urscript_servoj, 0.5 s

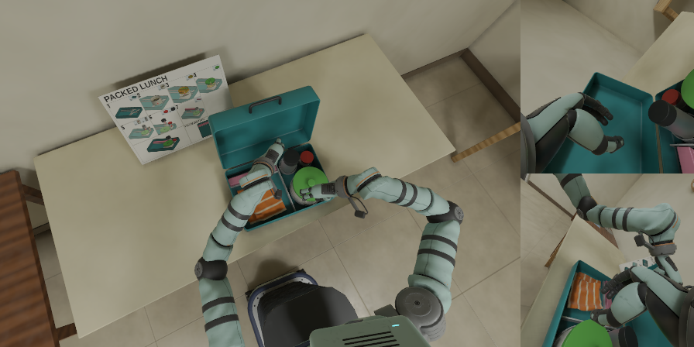R joints 61 67 -29 120 113 -77 17, 478 -136 971, 6 13 -99, 42 90 14, 30, tips 13 18 105, 17 60 106, 3 61 106. L joints 78 16 -27 81 60 -78 20, 655 -72 1002, 39 -15 -91, -55 75 -37, 30, tips 13 -18 104, 17 -61 105, 3 -61 105. Torso joints 172. Base. Camera 358 129 1823, 28 -16 -95, -35 -93 5
servoj([1.0660, 1.1731, -0.5132, 2.0966, 1.9748, -1.3363, 0.3021]) # right
rq_move(160) # right
set_thumb([0.013, 0.018, 0.105]) # right
set_index([0.017, 0.060, 0.106]) # right
set_middle([0.003, 0.061, 0.106]) # right
servoj([1.3624, 0.2759, -0.4768, 1.4085, 1.0532, -1.3592, 0.3555]) # left
rq_move(159) # left
set_thumb([0.013, -0.018, 0.104]) # left
set_index([0.017, -0.061, 0.105]) # left
set_middle([0.003, -0.061, 0.105]) # left
set_torso([0.172])
set_base([0.000, 0.000, 0.0000])

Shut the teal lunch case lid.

servoj([1.0667, 1.1721, -0.5145, 2.0952, 1.9757, -1.3373, 0.3008]) # right
set_thumb([0.013, 0.017, 0.104]) # right
servoj([1.3869, 0.2095, -0.4742, 1.4335, 0.6036, -1.2912, 0.6950]) # left
rq_move(156) # left
set_thumb([0.013, -0.017, 0.104]) # left
set_base([0.000, 0.000, -0.0002])
